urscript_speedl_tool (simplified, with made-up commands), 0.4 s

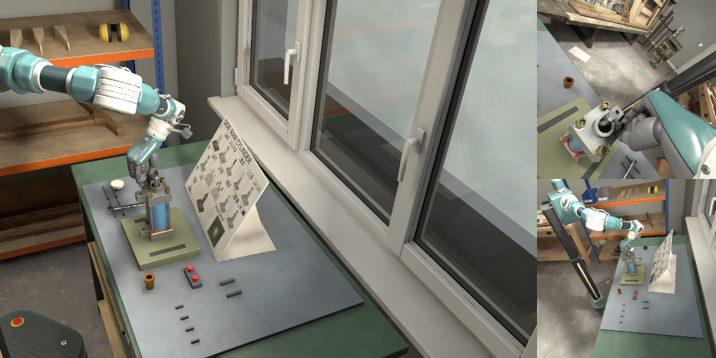R -313 915 1320, -4 100 -2, -68 -4 -73, 2, tips 17 36 125, 16 59 126, 6 45 69, -10 42 62, -21 41 56. Base. Camera 1920, 3 56 83, 100 -6 0

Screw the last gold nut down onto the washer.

speedl(in_tool([0.000, 0.000, 0.000, 0.00, 0.00, 0.00]), a=5)
rq_move(236)
set_thumb([-0.017, -0.010, 0.000])
set_index([0.014, 0.009, 0.000])
set_middle([0.000, 0.000, 0.000])
set_ring([0.000, 0.000, 0.000])
set_little([0.000, 0.000, 0.000])
set_base([0.000, 0.000, 0.000])
